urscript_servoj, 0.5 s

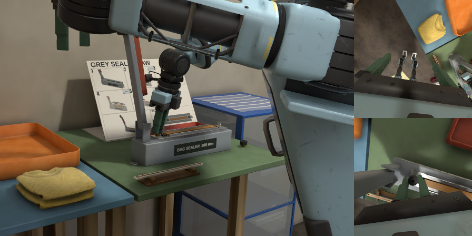R joints -34 104 29 124 71 -59 66, 393 -408 102, 21 -4 -98, -27 -96 -2, 25. L joints 119 9 -71 76 -85 112 -110, 495 20 379, 0 0 -100, 0 -100 0, 110. Torso joints 464. Base. Camera 177 868 441, 12 -97 -23, -99 -13 4
servoj([-0.5874, 1.8094, 0.5027, 2.1600, 1.2442, -1.0225, 1.1453]) # right
rq_move(197) # right
servoj([2.0712, 0.1554, -1.2358, 1.3276, -1.4879, 1.9598, -1.9248]) # left
rq_move(0) # left
set_torso([0.464])
set_base([0.000, 0.000, 0.0000])

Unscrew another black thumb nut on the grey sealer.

servoj([-0.5071, 1.7458, 0.4457, 2.1199, 1.3650, -0.9605, 0.4381]) # right
rq_move(213) # right
servoj([2.0724, 0.1555, -1.2349, 1.3281, -1.4879, 1.9601, -1.9244]) # left
